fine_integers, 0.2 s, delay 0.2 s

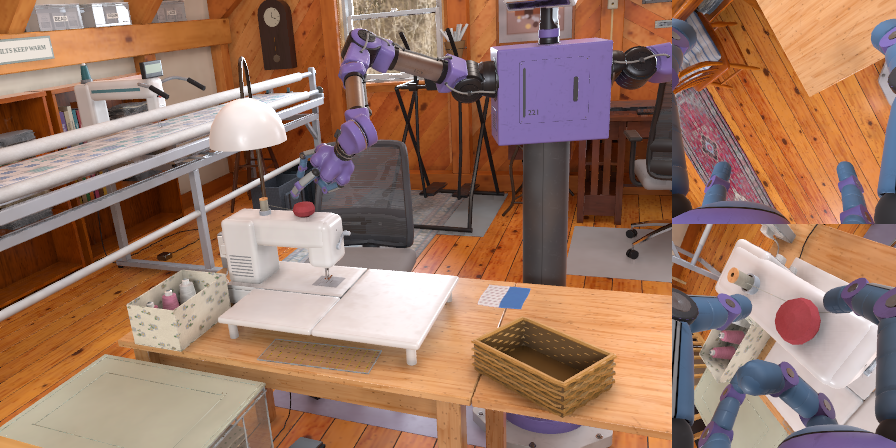R 385 -744 383, -44 -62 -65, 38 53 -76, 9, tips 0 -55 179, 63 0 179, 0 -26 114, -63 0 179. L 466 404 557, 40 -3 -91, -10 -100 -1, 195, tips 0 110 179, 110 0 179, 0 -110 179, -110 0 179. Camera 2128 -416 856, -94 -14 -32, -12 99 -9
38466,-74364,38323,-8017,-25250,11576,906,0,-5466,17906,6260,-1,17903,0,-2600,11371,-6263,-1,17903,46630,40378,55750,30549,-1537,6492,19540,0,10978,17881,10986,0,17877,0,-10986,17877,-10987,4,17877

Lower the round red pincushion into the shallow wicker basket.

37559,-75442,36242,-8016,-25242,11589,891,0,-5499,17915,6236,-1,17899,0,-2586,11399,-6239,-2,17899,46634,40374,55753,30554,-1540,6492,19540,0,10979,17881,10987,-1,17877,0,-10987,17877,-10987,4,17877
